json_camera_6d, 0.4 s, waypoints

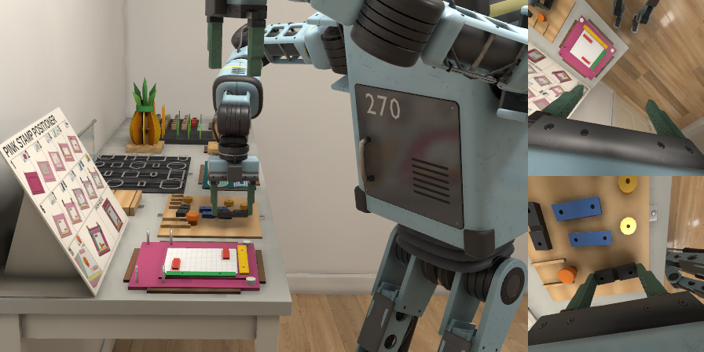R -73 77 1535, -3 97 25, 99 0 14, 69. L -48 -176 1062, -4 97 25, 54 23 -81, 110. Base. Camera 1325, 4 -97 -25
{"right": {"position": [-0.073, 0.077, 1.535], "rotation": [-0.140, -0.254, 0.957, 0.989, -0.002, 0.145], "gripper": 0.069}, "left": {"position": [-0.048, -0.176, 1.062], "rotation": [0.838, -0.106, 0.536, 0.545, 0.229, -0.807], "gripper": 0.110}, "base": [0.000, 0.000, 0.000]}

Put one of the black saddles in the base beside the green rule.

{"right": {"position": [-0.126, 0.082, 1.393], "rotation": [-0.110, -0.255, 0.961, 0.993, 0.005, 0.115], "gripper": 0.065}, "left": {"position": [-0.048, -0.175, 1.062], "rotation": [0.838, -0.107, 0.535, 0.545, 0.229, -0.807], "gripper": 0.110}, "base": [0.000, 0.000, 0.000]}
